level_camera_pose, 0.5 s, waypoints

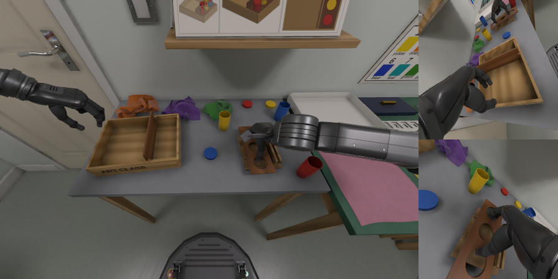R 167 431 306, 0 100 0, -6 0 100, 80, tips 16 -2 125, 24 93 126, 6 93 125, -9 41 58, -21 41 52. L -373 328 316, 0 100 0, -91 0 -42, 35, tips 15 -22 124, 24 -71 125, 6 -72 125, -10 -40 66, -22 -39 59. Base. Head 0 42. Camera 470, 0 79 62, 100 0 0
R542608327500600500494500600080t500500500i500500500m500500500r500500500l500500500 L407582329500600500409500458035t500500500i500500500m500500500r500500500l500500500 B500500500 E500500

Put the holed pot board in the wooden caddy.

R542603327500600500494500600067t500515501i500492501m500492500 L407582329501600500409501459035t500501500
